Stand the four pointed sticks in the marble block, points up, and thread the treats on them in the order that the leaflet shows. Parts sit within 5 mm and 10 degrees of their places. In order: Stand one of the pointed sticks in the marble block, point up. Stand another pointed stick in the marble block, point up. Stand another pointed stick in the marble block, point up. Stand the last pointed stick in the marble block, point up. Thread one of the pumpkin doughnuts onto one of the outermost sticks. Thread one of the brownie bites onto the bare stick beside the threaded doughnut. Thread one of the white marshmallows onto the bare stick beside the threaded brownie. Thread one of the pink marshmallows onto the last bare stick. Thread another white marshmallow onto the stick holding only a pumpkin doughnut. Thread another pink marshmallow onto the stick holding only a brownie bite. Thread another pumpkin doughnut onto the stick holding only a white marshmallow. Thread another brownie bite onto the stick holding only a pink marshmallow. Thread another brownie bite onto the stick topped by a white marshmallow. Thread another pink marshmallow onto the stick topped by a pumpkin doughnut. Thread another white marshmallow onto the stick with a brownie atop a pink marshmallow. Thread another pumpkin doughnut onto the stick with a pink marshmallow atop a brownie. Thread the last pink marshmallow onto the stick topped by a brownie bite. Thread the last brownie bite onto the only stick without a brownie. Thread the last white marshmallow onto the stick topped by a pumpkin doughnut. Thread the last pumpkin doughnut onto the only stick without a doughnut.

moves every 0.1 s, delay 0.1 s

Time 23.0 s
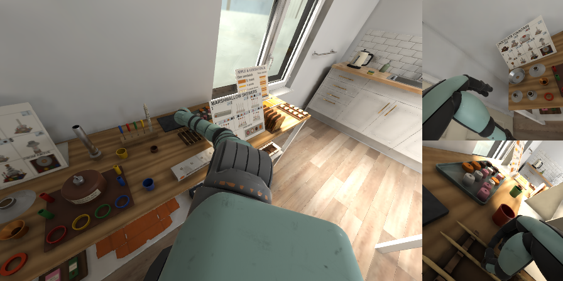C543 R484650428492599510579500562000t515532591i516544592m505537563e519593354 L399524225500600500596500471081t513510603i518411604m503410605e428499145 E427542

Rm500500497
R500497499t501503498i501497498
R501494499m500500497
R501490499t500503499m500500497
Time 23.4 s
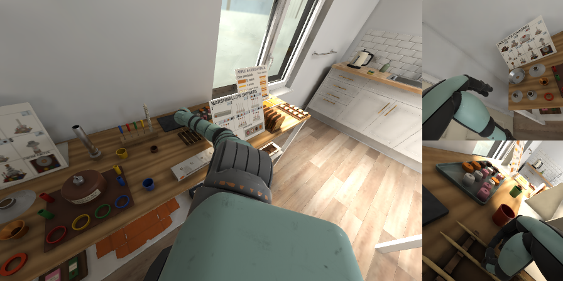C543 R484650428492599510579500562000t515532590i516543591m505537560e519593354 L399524225500600500596500471081t513510603i518411604m503410605e428499145 E427542

R501486499e502495504
R500486499m500500497e502494504
R500488498
R500490499
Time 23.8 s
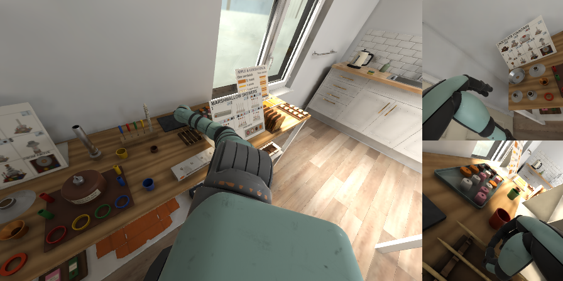C543 R484646428492599510579500562000t515532590i516543591m505537557e521592355 L399524225500600500596500471081t513510603i518411604m503410605e428499145 E427542

R501495499500501499500
hold
R501498499500500500500
hold
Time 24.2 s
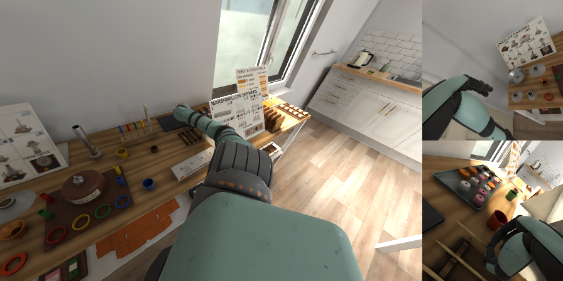C543 R484644428493599510579500561000t515532590i516543591m505537556e521591355 L399524225500600500596500471081t513510603i518411604m503410605e428499145 E427542

hold
R501485497500499501500
R500472495501497504500
R500471492501492508500
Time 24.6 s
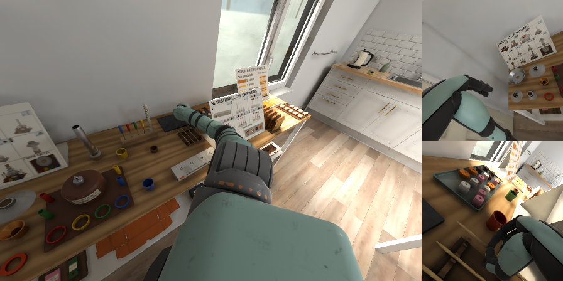C544 R485641428492599510579500562000t515532590i516543591m505537556e522591355 L399524225500600500596500471081t513510603i518411604m503410605e428499145 E427542

R501473488501488511500
R501474487502487513500
R500474486502487514500
R500474486502487514500
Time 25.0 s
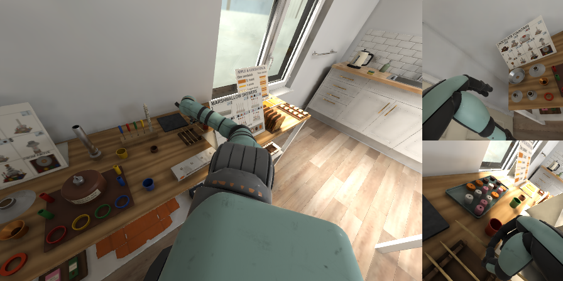C543 R484630424476596510567509573000t515532590i516543591m505537556e536588354 L399524225500600500596500471081t513510603i518411604m503410605e428499145 E427542

R500475487502486514500
R500475487502486514500
R500475487502487514500
R500477485502487514500
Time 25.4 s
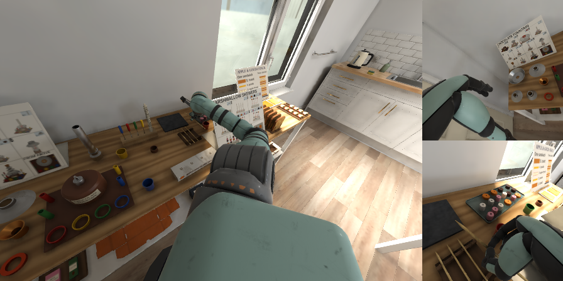C543 R483619418455589506548519586000t515532590i516543591m505537556e550587349 L398524225500600500596500471081t513510603i518411604m503410605e428499145 E427542

R499479484502487514500
R499482482502488515500
R499485480503488515500
R498487478503489515500
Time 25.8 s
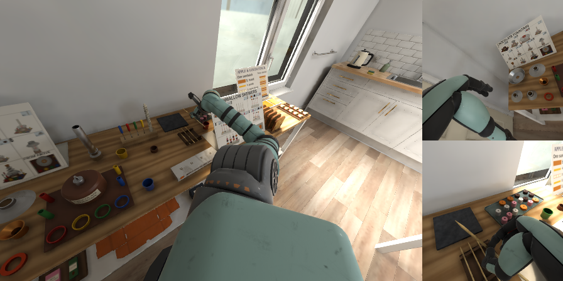C543 R481610411436577498526524594000t515532590i516543591m505537556e558589342 L398524225500600500596500471081t513510603i518411604m503410605e428499145 E427542

R498489477503490516500
R498493475503490517500
R497496472503490517500
R496498470503491517500
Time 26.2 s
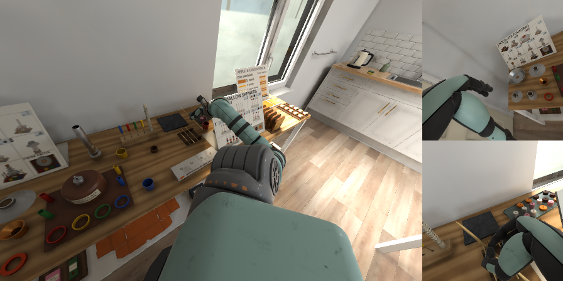C543 R480605401421561490505522597000t514532590i516543591m505537556e563597331 L398524225500600500596500471081t513510603i518411604m503410605e428499146 E427542

R496501469503491517500
R496504467503492518500
R495507465502492518500e492526460
R494509464502492518500e488526459
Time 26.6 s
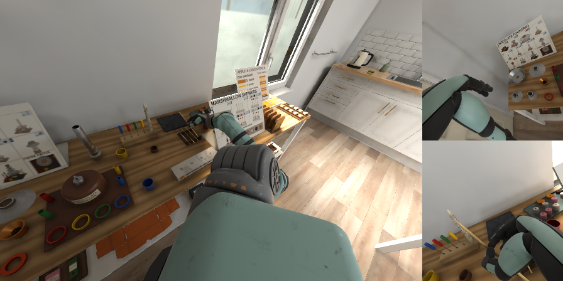C543 R478605387410539482488516598000t514532590i516543591m505537556e563607316 L398524225500600500596500471081t513510603i518411604m503410605e428499146 E427542

R494509464503493518500e485523458
R494510463503493518500e485519459
R493510463502493518500e489512464
R493510463502493519500e490508468
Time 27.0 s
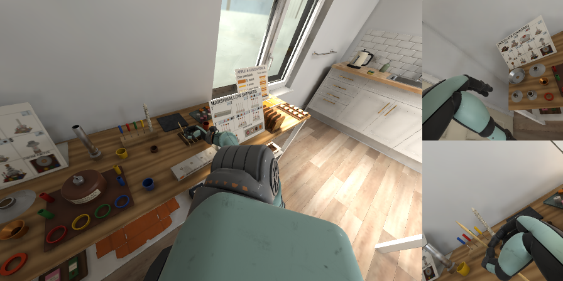C543 R475609372405516474475507597000t514532590i516543591m505537556e558616298 L398524225500600500596500471081t513510603i518411604m503410605e428499146 E427542

R493511464503492518500t501502499e484509468
R494511464503492518500e478510470
R493511466503493518500e482507476
R495516475502495512500e491503487
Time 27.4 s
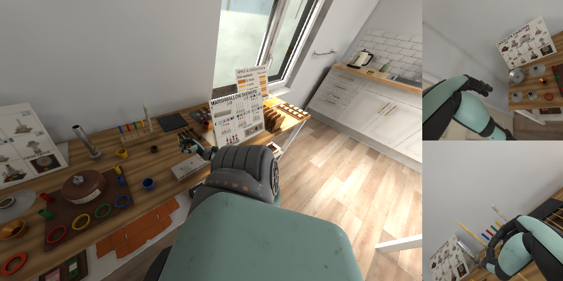C543 R472613356407491465465495594000t515532590i517543591m505537556e551621283 L398524225500600500596500471081t513510603i518411604m503410605e428499146 E427542

R497521486501497506500e496502497
R499515494500498503500e499501502
hold
hold
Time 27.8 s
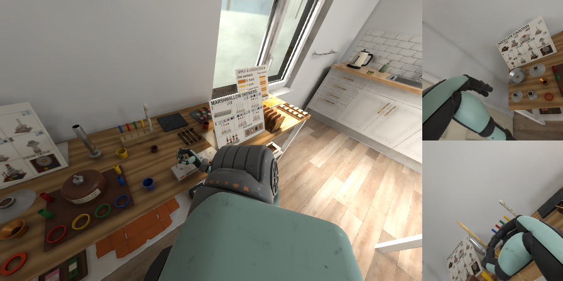C543 R471620349410480461463488592000t515532590i517543591m505537556e549621280 L398524225500600500596500471081t513510603i518411604m503410605e428499146 E427542

hold
hold
hold
R501499501
hold
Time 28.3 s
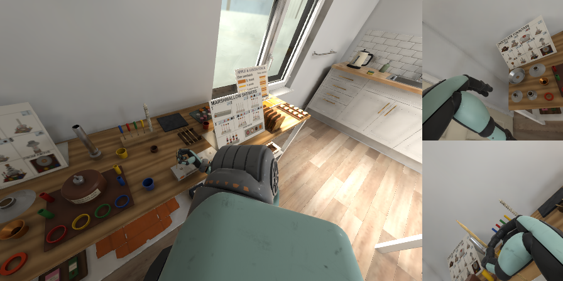C543 R471620349410480460462489592000t515532590i517543591m505537556e549621280 L398524225500600500596500471081t513510603i518411604m503410605e428499146 E427542

hold
R501499500
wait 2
R501498503499499497500
R501498506497499493500
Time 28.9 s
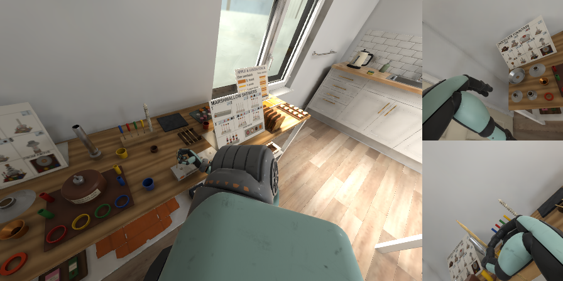C543 R471621349410480460462489592000t515532590i517543591m505537556e549621280 L398524225500600500596500471081t513510603i518411604m503410605e428499146 E427542

R501498508496500492500
R501498508496500492500
R501498508497499492500
R501498508497499492500
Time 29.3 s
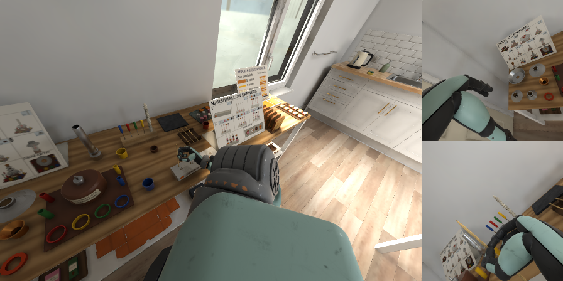C543 R471621353409488460460498592000t515532590i517543591m505537556e554619285 L398524225500600500596500471081t513510603i518411604m503410605e428499146 E427542

R501498507497500492500
R501498506497500493500
hold
hold
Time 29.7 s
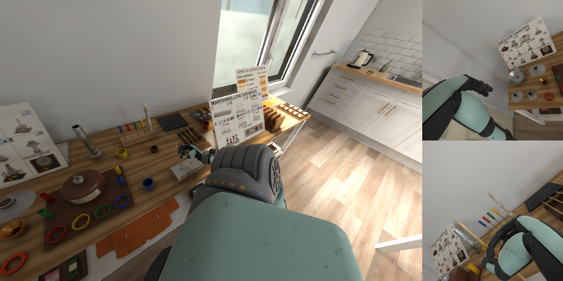C543 R471621356409497460460507591000t515532590i517543591m505537556e560616291 L398524225500600500596500471081t513510603i518411604m503410605e428499146 E427542

hold
hold
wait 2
R501501496
R502503493500500499500
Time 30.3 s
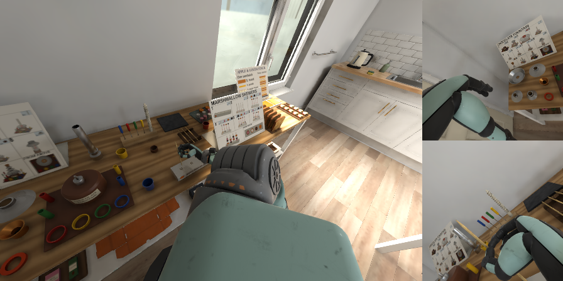C543 R471621356408497460460507591000t515532590i517543591m505537556e560615292 L398524225500600500596500471081t513510603i518411604m503410605e428499146 E427542

R502503492
R501503493
R500502496
R500501499
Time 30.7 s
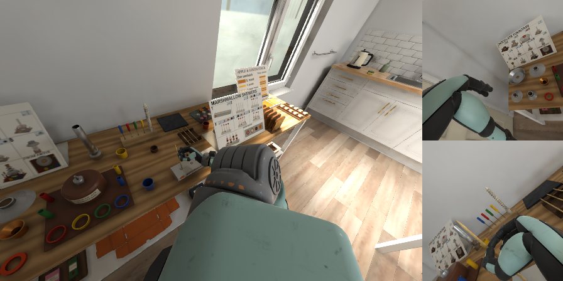C543 R471623353408498460460508591000t515532590i517543591m505537556e561615289 L398524225500600500596500471081t513510603i518411604m503410605e428499146 E427542

R500501500
R499501500
R498501500
R499501500
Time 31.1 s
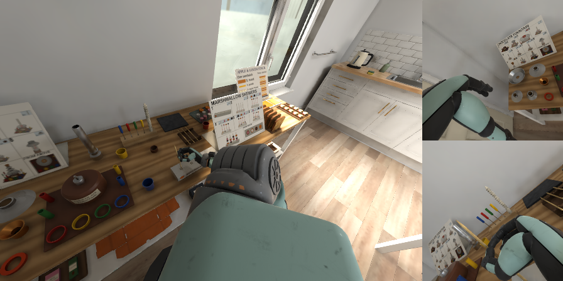C543 R471624353408498460460508591000t515532590i517543591m505537556e560616289 L398524225500600500596500471081t513510603i518411604m503410605e428499146 E427542

R499501500
R499501500
R502502499
R504501499
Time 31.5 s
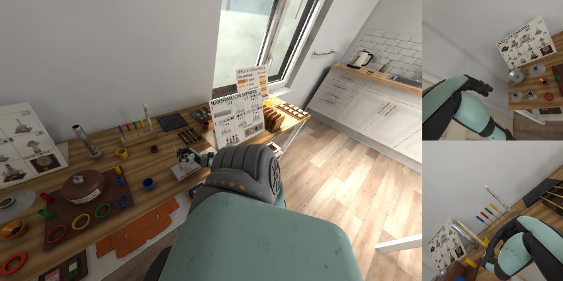C543 R470625353408498460460508591000t516532590i517543591m505537556e559616289 L398524225500600500596500471081t513510603i518411604m503410605e428499146 E427542

hold
hold
hold
R502500499500500502500
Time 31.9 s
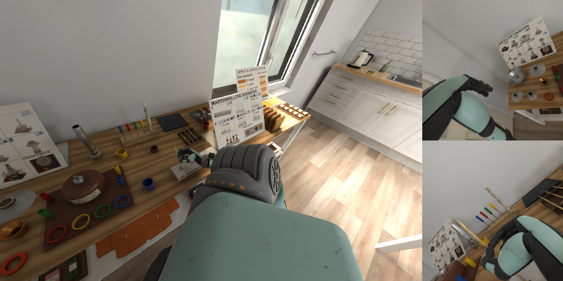C543 R471625353408498460460508591000t516532590i517543591m505537556e559616288 L398524225500600500596500471081t513510603i518411604m503410605e428499146 E427542

R503501498501500504500
R504501498502500505500
R504502499501500505500
R504502499501500505500
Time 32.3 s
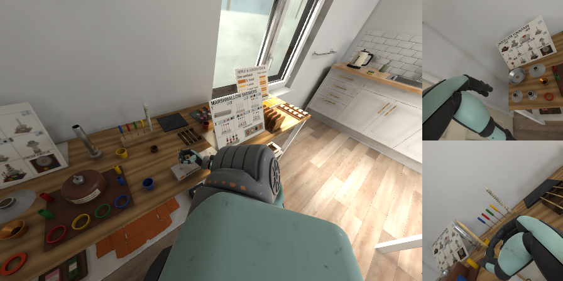C543 R472626353409493460459504591000t516532590i517543591m505537556e557618287 L398524225500600500596500471081t513510603i518411604m503410605e428499146 E427542

R503503499501500505500
R503507498501500505500
R503511498501500504500
R502508499
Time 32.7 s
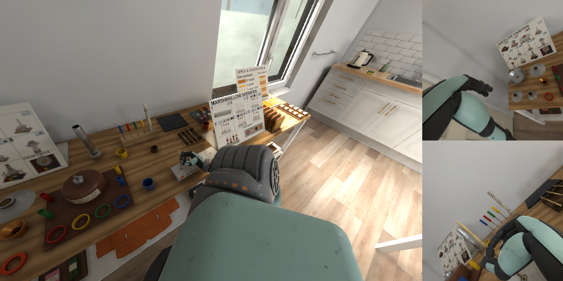C543 R473629352409487460459500591000t516532590i517543591m505537556e553620285 L398524225500600500596500471081t513510603i518411604m503410605e428499146 E427542

hold
hold
hold
Rt500501500i500499500
Rt501500500i500499500
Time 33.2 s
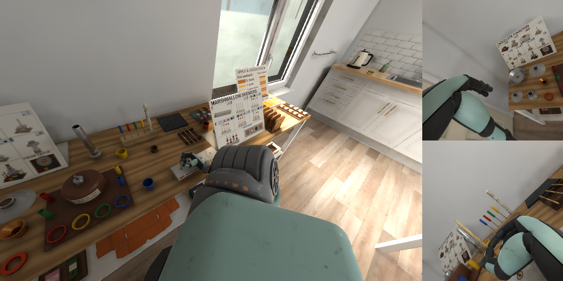C543 R473631352410487460459499591000t516532590i517543591m505537556e551621285 L398524225500600500596500471081t513510603i518411604m503410605e428499146 E427542

Rt500499500i500501500
Rt500498500i500502500
Rt500497500i500503500
Rt499494500i499508500m500500502
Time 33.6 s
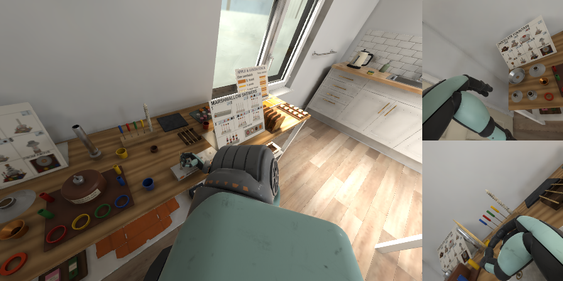C543 R474631352410487460459499591000t516531590i516544592m505537556e551620285 L398524225500600500596500471081t513510603i518411604m503410605e428499146 E427542

Ri499508500m500500504
Rt499498500m500500505
Ri499503500m500500504
Rt499500500m500500503
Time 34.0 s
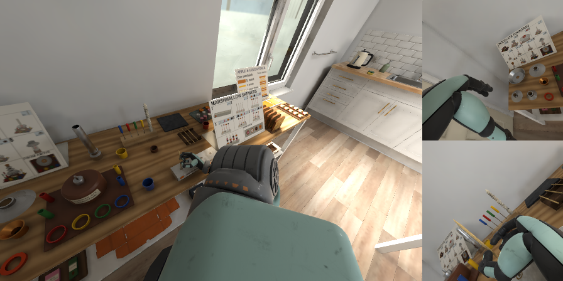C543 R474631352410487460459499591006t515526590i516552592m505537560e551621285 L398524225500600500596500471081t513510603i518411604m503410605e428499146 E427542

R508498503
R520497509501501500500
R522495513503503496500
R513493514506505490500
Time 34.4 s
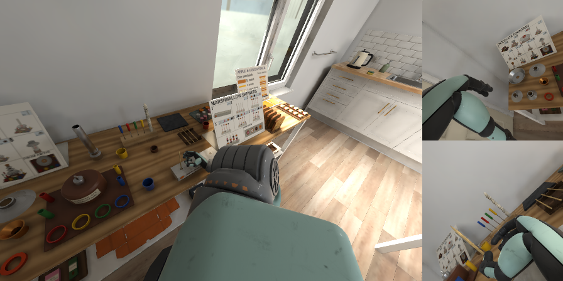C543 R479631355409488461461499592007t515526590i515553592m505536562e553620285 L398524225500600500596500471081t513510603i518411604m503410605e428499146 E427542

R505493513508507486500
R502492513508507485500
R501492512508508485500
R500493512509508485500e518488508
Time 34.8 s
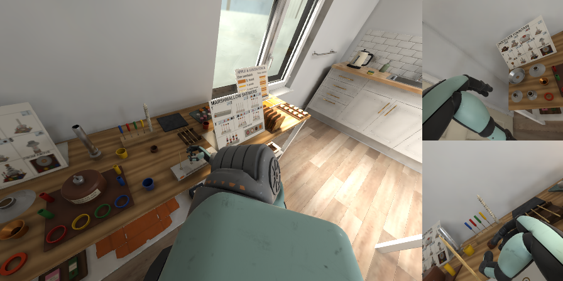C543 R481629361405512470469495595007t514526590i515553592m505537562e559616287 L398524225500600500596500471081t513510603i518411604m503410605e428499146 E427542

R500493513508508484500e522484514
R500494514506508484500e522482518
R499495515505509484500e521480522
R498495516504509484500e511488519
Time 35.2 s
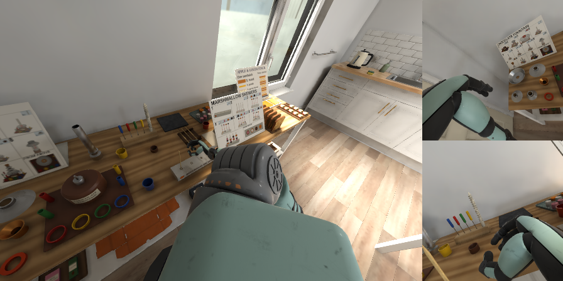C543 R480628368409537483479492597007t514526590i515553592m505537562e567610293 L398524225500600500596500471081t513510603i518411604m503410605e428499146 E427542

R498495518502510485500e492506509
R499498521499512485500e477520502
R500500523496513485500e470523505
R500501524494513486500
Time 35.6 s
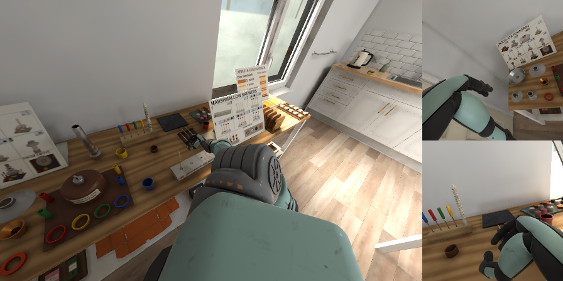C543 R480627377418557497492494600007t514526590i515553592m505537562e566611298 L398524225500600500596500471081t513510603i518411604m503410605e428499146 E427542

R500503524493513487500
R500504525491513488500
R499503524490514489500
R499503524489514490500
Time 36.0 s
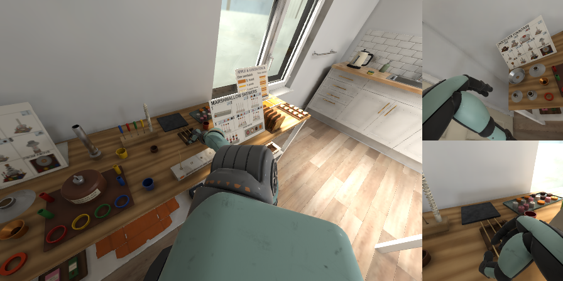C543 R480629388429571504511506599007t514526590i515553592m505537562e555617306 L398524225500600500596500471081t513510603i518411604m503410605e428499146 E427542

R499503524489513490500
R500504524489513490500
R499504523489513490500
R499503523489513490500
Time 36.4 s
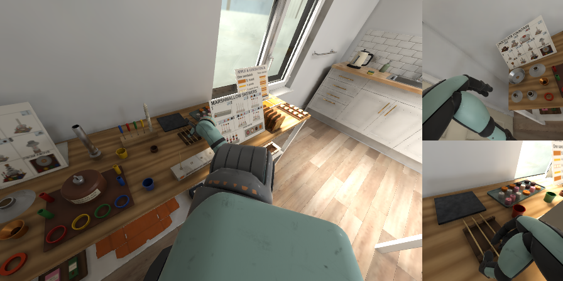C543 R479632399441581504532519593007t514526590i515553592m505537562e544618319 L398524225500600500596500471081t513510603i518411604m503410605e428499146 E427542

R499503524490513490500
R499504524490513490500
R498504524489513490500
R498504524489513490500
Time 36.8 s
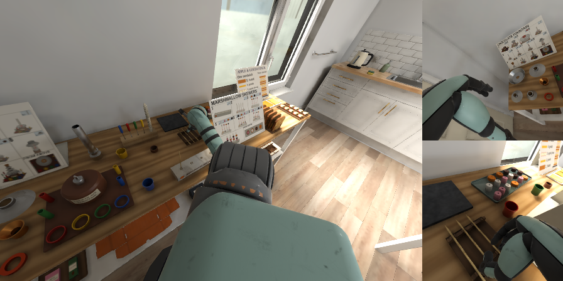C543 R479634410454589501553527580007t514526590i515553592m505537562e530615331 L399524225500600500596500471081t513510603i518411604m503410605e428499145 E427542

R498504523489513490500
R498503523490513491500
R499508519492510492500
R500517512494507494500
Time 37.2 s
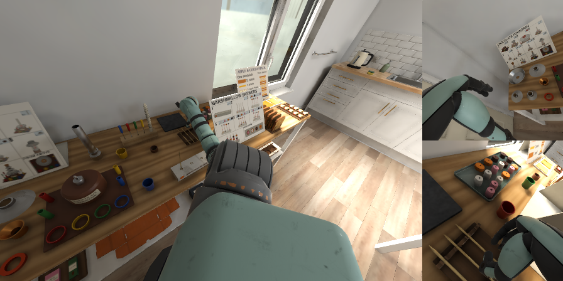C544 R479637421466594495571530564007t514526590i515553592m505537562e515607343 L399524225500600500596500471081t513510603i518411604m503410605e428499145 E427542

R500517505497504497500
R500508501
hold
hold
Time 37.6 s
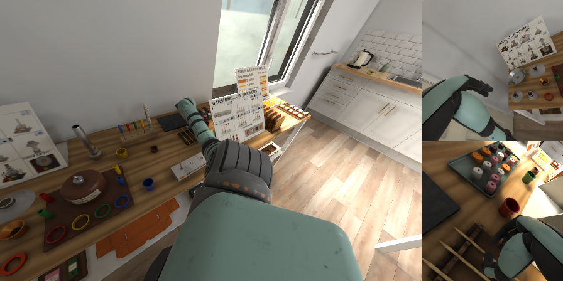C544 R479643424469595492576529559007t514526590i515553592m505537562e510602347 L399524225500600500596500471081t513510603i518411604m503410605e428499145 E427542

hold
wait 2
R500498498
hold
hold
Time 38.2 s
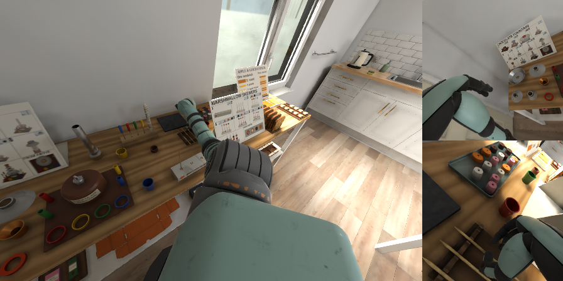C544 R479643423469595492575529559007t514526590i515553592m505537562e510602347 L399524225500600500596500471081t513510603i518411604m503410605e428499145 E427542

R501498498
hold
R501499499
R501506499
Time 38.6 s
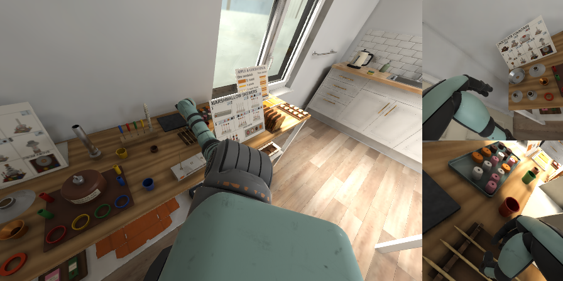C543 R479643423469595492575529559007t514526590i515553592m505537562e510603347 L399524225500600500596500471081t513510603i518411604m503410605e428499145 E427542

R501514499
R501515500
R501512500
R501505499
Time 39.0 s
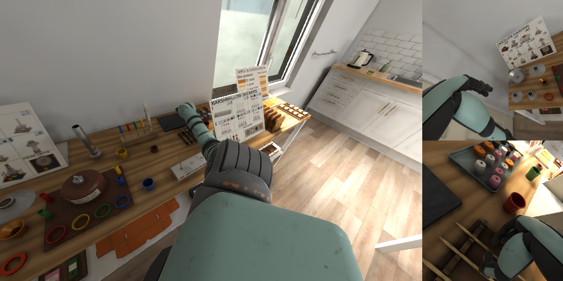C544 R479649424469595492575529559007t514526590i515553592m505537562e510603347 L399524225500600500596500471081t513510603i518411604m503410605e428499145 E427542

R501500498
hold
hold
Rt500503500i500497500
Rt500505500i500495500
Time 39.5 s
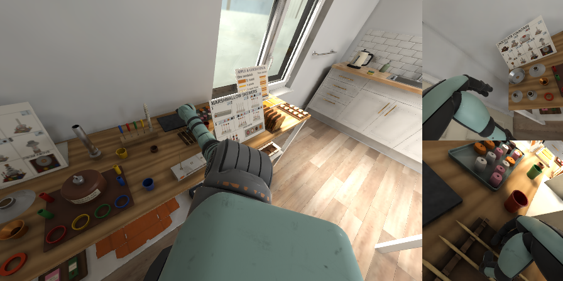C543 R479650423469595492575529559007t514526590i515553592m505537562e510603346 L399524225500600500596500471081t513510603i518411604m503410605e428499145 E427542

hold
Ri500495500
Rt500502500i500495500
R501498499t500498500i501495500
